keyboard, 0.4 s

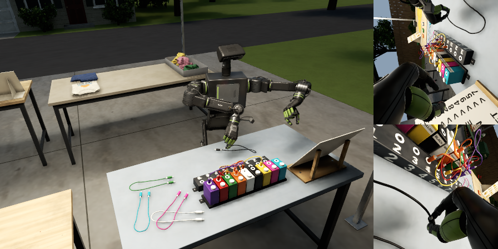R 216 858 1254, -34 94 4, -10 0 -100, 2, tips 15 34 124, 16 57 126, 6 45 64, -10 42 57, -22 42 52. L 581 708 1248, 13 70 -71, 98 1 19, 13, tips 15 -27 124, 15 -67 125, 6 -44 74, -10 -40 66, -22 -39 60. Base. Camera 935, -2 49 87, 100 4 0

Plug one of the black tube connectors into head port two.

R> d29 r12 s13 k2 e3 l15 x2 L> s1 x1
